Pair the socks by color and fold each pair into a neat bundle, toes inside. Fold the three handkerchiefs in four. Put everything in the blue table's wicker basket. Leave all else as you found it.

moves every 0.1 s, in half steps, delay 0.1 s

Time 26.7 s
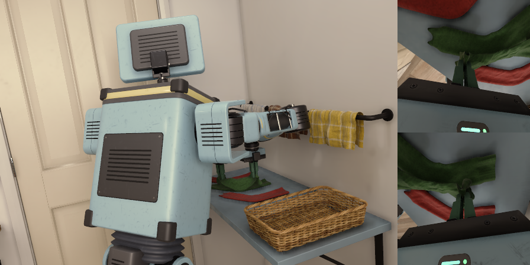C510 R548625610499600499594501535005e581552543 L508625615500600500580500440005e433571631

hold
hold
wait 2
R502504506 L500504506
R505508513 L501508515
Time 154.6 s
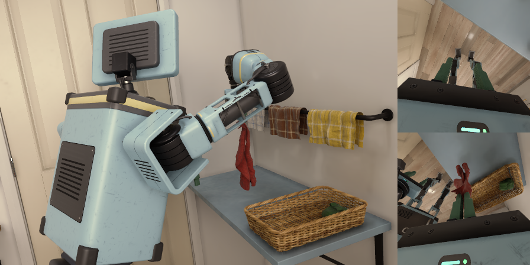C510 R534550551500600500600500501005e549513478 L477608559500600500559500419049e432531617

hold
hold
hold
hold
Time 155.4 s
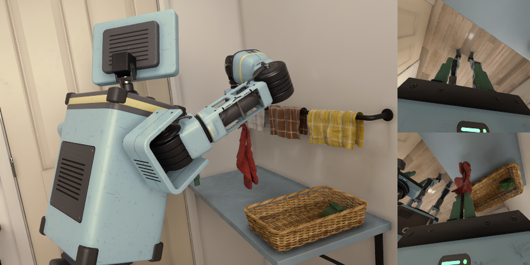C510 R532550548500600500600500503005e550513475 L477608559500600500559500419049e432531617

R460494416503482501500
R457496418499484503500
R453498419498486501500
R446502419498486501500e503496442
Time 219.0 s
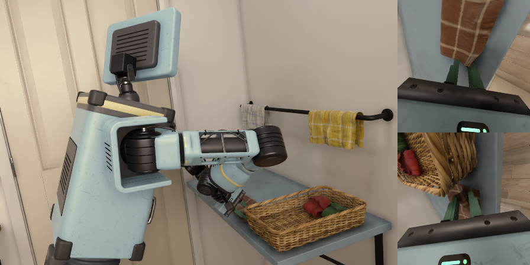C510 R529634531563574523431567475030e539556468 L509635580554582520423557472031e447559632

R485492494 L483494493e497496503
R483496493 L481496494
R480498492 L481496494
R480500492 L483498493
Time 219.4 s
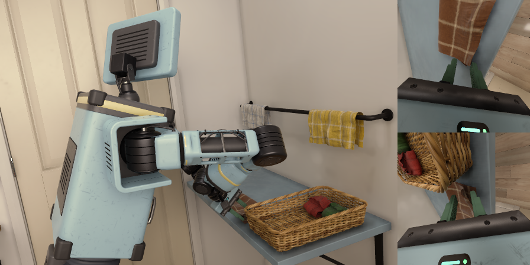C510 R525633530563574523430567475030e539556469 L505634579554582520423557472031e446559633

R483498493500500500503 L485498493
R486496496 L487498494
R490494497 L490496495500500500503
R493492498 L493490498
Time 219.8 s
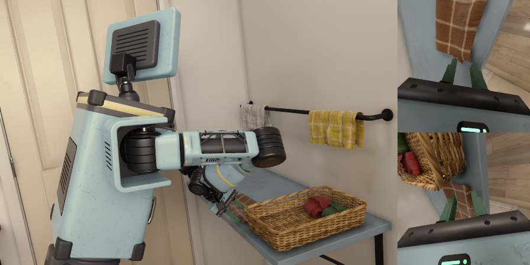C510 R522632529563574523430567475033e538557470 L502633578554582520423557472032e445560633

R493488498 L493486498
R495484498 L495484498
R497480499e501484504 L496482499
R497480499 L497480499
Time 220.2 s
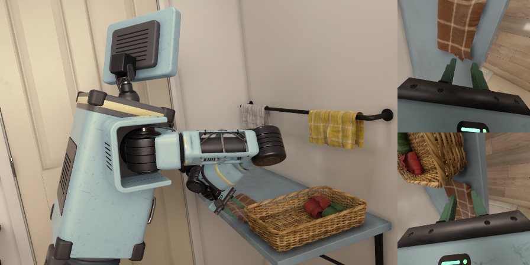C510 R521629528563574523430567475033e539555470 L501630577554582520423557472034e445558634

R497482499 L497480499
R500484500 L500484500
R500488500 L500490500
L500494500
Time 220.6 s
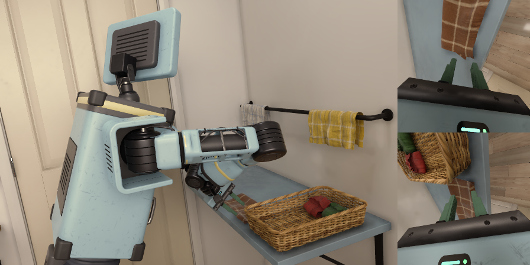C510 R520625528563574523430567475033e539553470 L501626577554582520423557473034e445556634

R500498500
hold
hold
R508496504495494504500 L501498497496494499500
R515492507489486506500 L502496495489486500500e503498497
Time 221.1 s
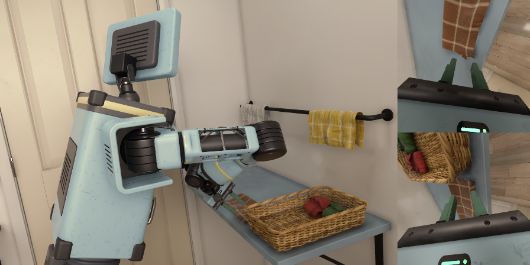C510 R520625528563574523430567474033e539552469 L501626577554582520423557472034e445556634

R522488514486480507500 L504496494485480501500
R525488517481476511503 L506494492484476501503
R527488516479472514500 L506496492484472501500
R525486517481472513500 L507494489483472500500
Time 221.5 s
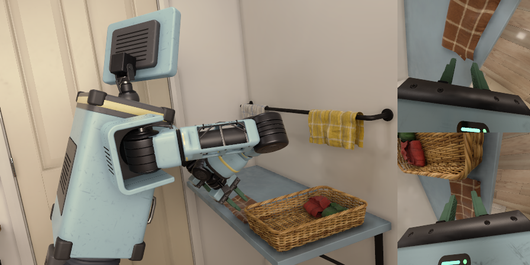C510 R525622531554581523432557455036e540543465 L502625576550584519429553453037e446557633

R524488519481472511500 L508496487483472500500
R524490519479472512500 L509496489484474501500
R522494520479472514500e496466506 L509498490482474502500
R519494519481472513500 L509498489481472500500
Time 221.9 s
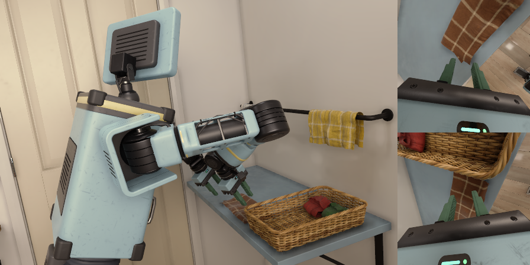C510 R531620535541589519439543433036e540535464 L503624573545587518440545433037e447560631

R519494519481472511500 L508498487483472500500
R519496519481472511500 L510498486483474500500e511508490
R517498518481472511500 L510500486484474501500e510506492
R515500518481470513500 L512500485484472501500e509512490
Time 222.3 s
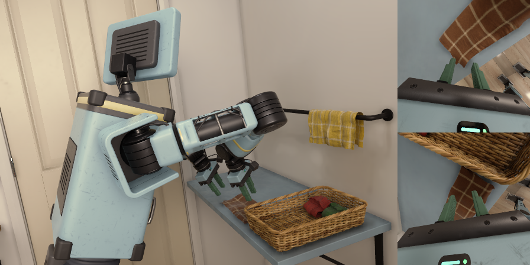C510 R535619539529595513452526416036e539532467 L506623570541590516456535417037e449563630

R514500521486470513500 L512500485484472501500e511514488
R512504521491468516503 L510502486485472501503e512514485
R512504523493468517500 L509502484487470500500
R514504527495468517500 L513504483488470502500
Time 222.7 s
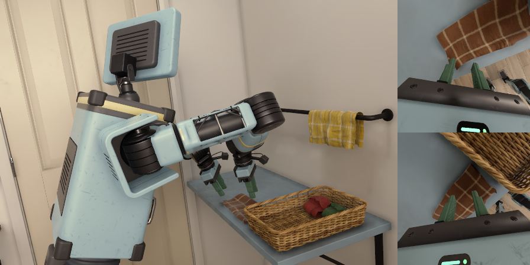C510 R538620544516598508471513405039e538534470 L508623567537592514476524406040e452566626

R512510528495468517500 L511506482488472502500
R512510528495468517500 L512504481487472500500
R510510528493466515500 L513506483488470502500
R508512529493466515500 L514508480488470502500
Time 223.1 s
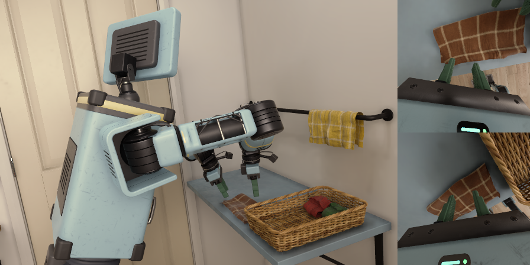C510 R540621550501600506493506400039e538541475 L511625563533594513497515401040e455570622

R505516528493468515500e487528541 L514510480488472502500
R503518527494468515500e484528546 L514512480487472500500
R498518526495468517500e480532547 L516512480487470500500
R496522525495470517500 L518514479488472502500
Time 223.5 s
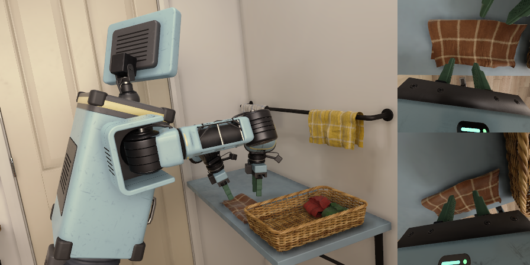C510 R541625556489599499518501402039e534548485 L514627559529595511519506402040e458574617

R494530519494476513500 L519522483490478501500
R491536516496482508500 L518530485492484501500e509516482
R490538514499490503500 L517536488e507514483
R493540509 L512540492e503516484
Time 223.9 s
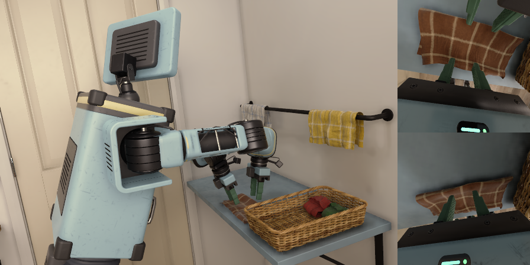C510 R539632560480598493533500406039e529556494 L518632555526596509534499406040e460578613

R495526504 L506528494
hold
R500498500500500500500
hold
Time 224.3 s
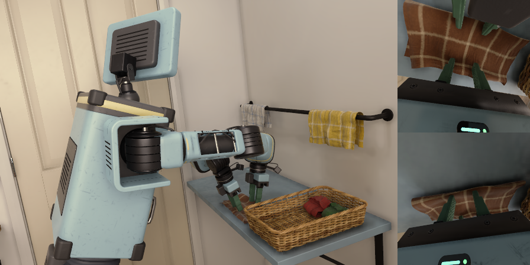C510 R539636561481598493534500406039e528557495 L519637554526596509534499406040e460580611

R500500500
R500502500
R500504500 L501502502
R500506500 L501506502
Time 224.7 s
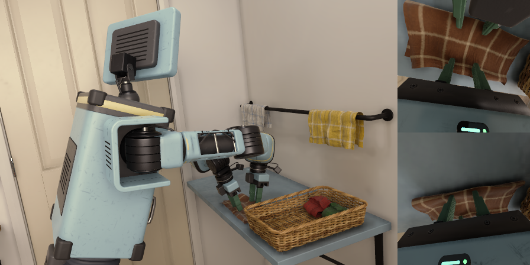C510 R539636561481598493534500406039e528558495 L519637554526596509534499406040e460580611

R497506499 L501508502
R497506499 L502506499
R500506500 L502506499
R500508500 L500506500
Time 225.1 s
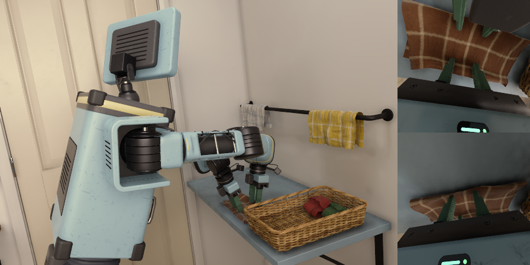C510 R538638560481598493534500406039e528559495 L520638554526596509534499406040e460580611

R497508499 L501506502
R497506499 L503506501
R500506500 L503506501
R500506500 L503508501
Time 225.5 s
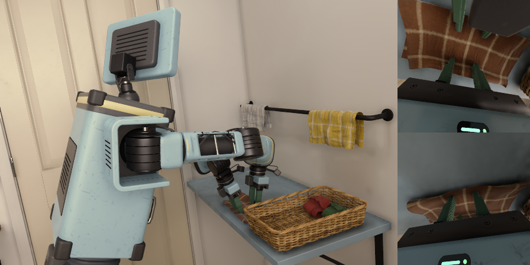C510 R538639560481598493534500406039e528559495 L520639554526596509534499406040e460581611

R498508501
hold
hold
R498508501500500500494 L500506500500498500494
R500506500
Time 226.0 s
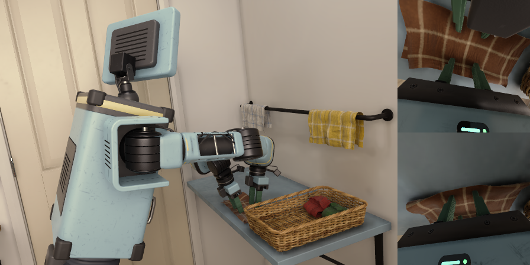C510 R538639560481598493534500406039e528559495 L520639554526596509534499406038e460581611

L501508502500500500500
hold
R499504498501500502496 L501506502500500500496
hold
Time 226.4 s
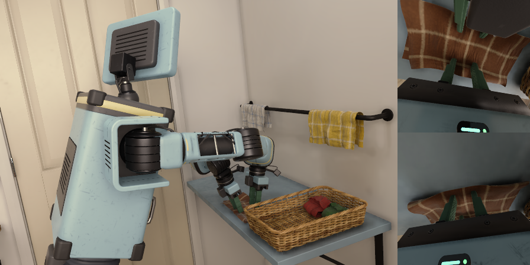C510 R538639560481598493534500406030e528560495 L520639554527596509534499406030e460581611

R500506500
R500506500498500501500
R500506500498500501495 L501506502501500502495
hold
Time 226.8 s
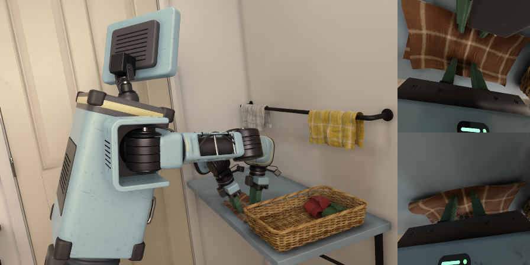C510 R538639560481598493534500406025e528560495 L520639554526596509534499406026e460581611

L500508500500500500500
hold
R500506500500500500496 L501506502500500500495
hold
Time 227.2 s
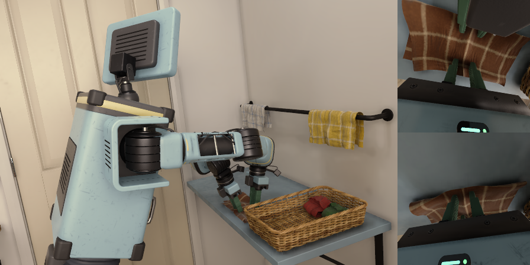C510 R538639561481598493534500406022e528560495 L520639554527596509534499406021e460581611

L501508502
hold
R499506498500500500494 L501506502500500500495
hold
L501508502
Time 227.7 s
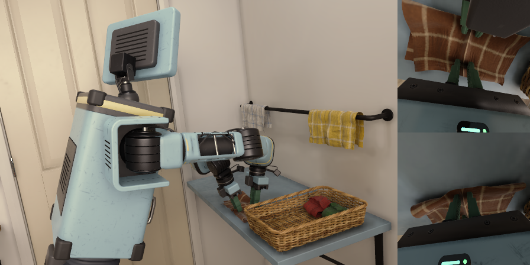C510 R538639560481598493534500406016e528560495 L520639554527596509534499406017e460581611

R500506500
R500506500501500502496 L501508502501500502495
hold
hold
L498506501
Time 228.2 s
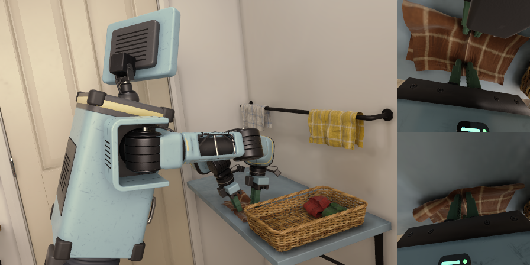C510 R538639560481598493534500406013e528560495 L520639554526596509534500406013e460581611

R500506500500500500496 L498508501500500500496
hold
hold
hold
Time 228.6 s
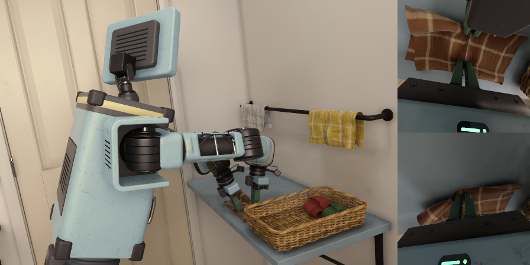C510 R538639560481598493534500406008e528560495 L520639554527596509534499406008e460581611

R500506500500500500497 L501508502499498503497
hold
R500506500500500500504 L499506503500500500504
hold
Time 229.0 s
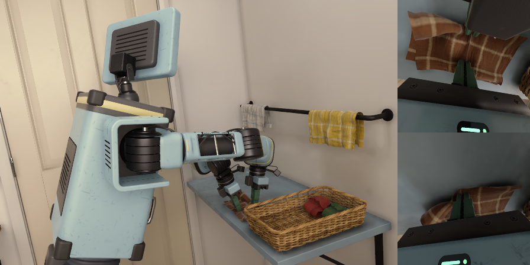C510 R538639560481598493534500406005e528560495 L520639554527596509534499406004e460581611

R500506500498500501495 L501508502501500502495
hold
hold
R500508500
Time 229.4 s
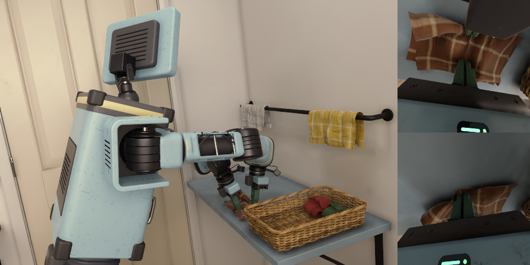C510 R538639560481598492534499406002e528560495 L520639554526596509534499406002e460581611

hold
R500506500
hold
L498506501
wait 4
R502494499 L500494500
R502480499 L500482500
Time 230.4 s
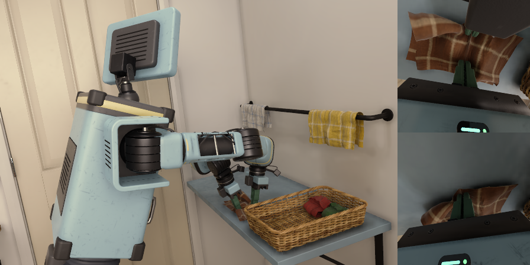C510 R538639560481598492534499406002e528559495 L520639554526596509534500406002e460581611

R502464499 L500464500
R500454500 L498452501
R500448500 L500448500
R500450500501500502500 L500450500
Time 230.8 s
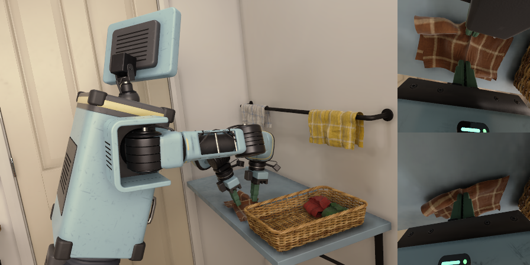C510 R538631560481598493534500406002e530554493 L520630554526596509534500406002e461577612

R500450500 L500450500
R502450499e508466493 L500450500e510472505
R502448499e506464494 L499450498e510470505
R500450500e502466495 L500450500
